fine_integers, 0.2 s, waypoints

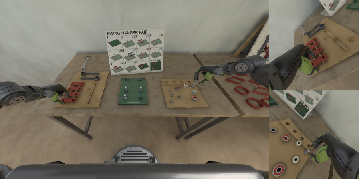R 511 -408 67, 7 0 -100, 96 25 7, 22, tips 15 28 124, 24 65 125, 6 66 126, -10 40 66, -22 39 59. L 388 399 38, 3 1 -100, -100 0 -3, 21, tips 15 -21 124, 15 -72 126, 6 -43 75, -10 -40 66, -22 -39 60. Base. Head 0 50. Camera 98 0 465, 64 0 -77, 0 -100 0
51105,-40821,6653,18868,24454,691,2223,1496,2827,12435,2379,6539,12537,592,6561,12570,-961,3967,6619,-2167,3948,5911,38834,39932,3764,-22056,21966,-255,2140,1532,-2145,12440,1519,-7221,12561,618,-4349,7471,-988,-3986,6561,-2155,-3894,5990,0,0,0,-8,8708

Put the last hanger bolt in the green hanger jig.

51321,-40325,5284,18869,24457,692,2208,1503,2849,12435,2410,6518,12536,590,6568,12568,-961,3971,6584,-2155,3948,5915,38831,39925,3770,-22068,21977,-263,2113,1526,-2127,12441,1492,-7193,12579,613,-4349,7480,-994,-3999,6618,-2098,-3902,5959,-6,10,1,-14,8706
